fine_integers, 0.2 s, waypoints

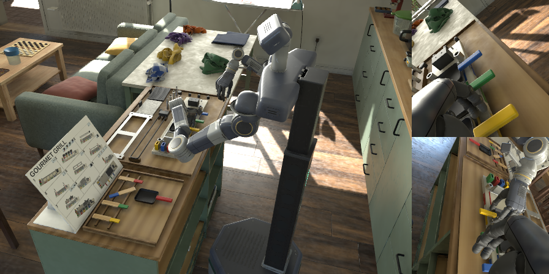R 364 -313 161, 0 0 -100, 26 97 0, 31, tips 14 24 124, 23 69 126, 6 70 125, -10 40 66, -21 39 59. L 474 -101 53, -3 -6 -100, -14 99 -5, 44, tips 15 -17 125, 24 -76 125, 6 -76 126, -10 -40 64, -21 -39 59. Base. Camera -255 1375 1154, 32 -75 -58, -91 -41 3
36405,-31291,16054,-4146,-31098,-9,3069,1441,2385,12443,2321,6949,12580,601,6961,12530,-969,4030,6582,-2124,3858,5922,47370,-10064,5315,2187,-30971,844,4386,1486,-1718,12464,2404,-7605,12520,639,-7603,12552,-995,-3989,6378,-2136,-3889,5900,0,0,0

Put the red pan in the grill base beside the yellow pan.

36396,-31280,16062,-4146,-31102,4,3091,1454,2374,12445,2321,7035,12580,602,6968,12527,-972,4034,6600,-2096,3860,5923,47337,-10060,5681,2189,-30971,843,4391,1495,-1727,12466,2397,-7581,12517,644,-7624,12557,-994,-3988,6576,-2106,-3896,5928,-18,-2,1
